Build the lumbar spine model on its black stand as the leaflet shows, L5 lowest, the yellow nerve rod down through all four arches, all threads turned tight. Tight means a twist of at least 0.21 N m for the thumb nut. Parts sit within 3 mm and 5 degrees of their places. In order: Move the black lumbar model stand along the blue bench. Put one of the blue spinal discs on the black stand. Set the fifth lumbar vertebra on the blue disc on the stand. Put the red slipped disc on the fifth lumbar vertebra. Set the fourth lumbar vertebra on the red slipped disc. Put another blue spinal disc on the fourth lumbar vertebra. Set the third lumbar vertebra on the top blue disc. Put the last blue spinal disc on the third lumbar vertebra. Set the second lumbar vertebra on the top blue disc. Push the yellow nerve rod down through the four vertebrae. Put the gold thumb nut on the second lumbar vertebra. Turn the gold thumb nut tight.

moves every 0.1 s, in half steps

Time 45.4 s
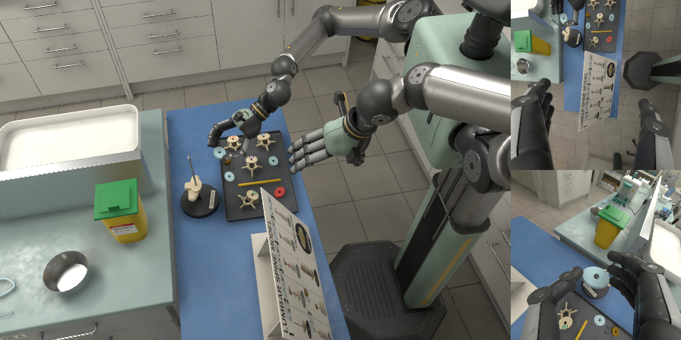C552 R462740459425552459439469572036t500471644i523526646m500525646r477528647e548706561 L529681399472593523596526514126t500576645i523426647m500426647r477426647e612598334

R455494501502538502500
R451494500502536500500
R441496499500536500500e471542431
R433500502500536500500e478548424 L502500498
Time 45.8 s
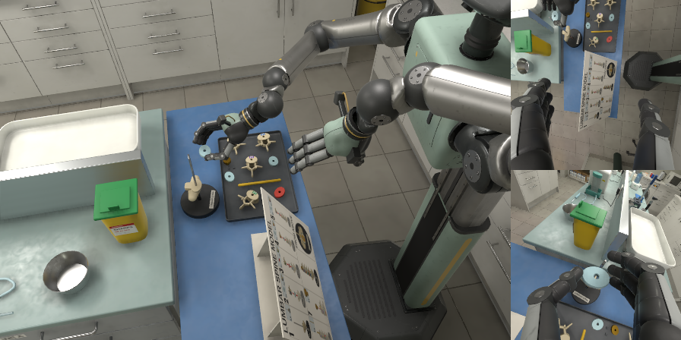C552 R450739460417552481461469586036t500471644i523526646m500525646r477528647e541713549 L529681399472593523596526514126t500576645i523426647m500426647r477426647e612598334

R424502504502534500500e476538421
R422502506502530500500e467512430
R439502504500522502500e467494450
R459500504500516502500
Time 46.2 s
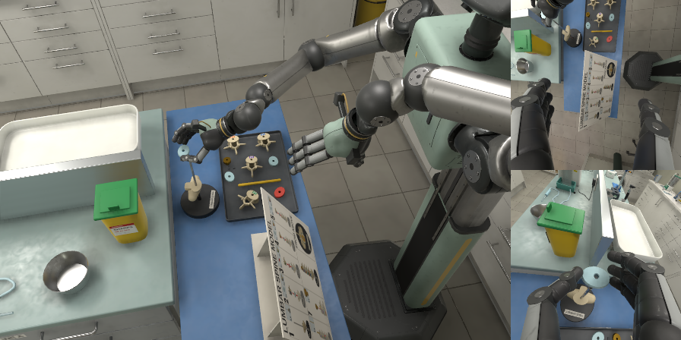C552 R433741461415552500480469593036t500471644i523526646m500525646r477528647e535718534 L529681398472593523596526514126t500576645i523426647m500426647r477426647e612598334

R481498503
hold
hold
hold
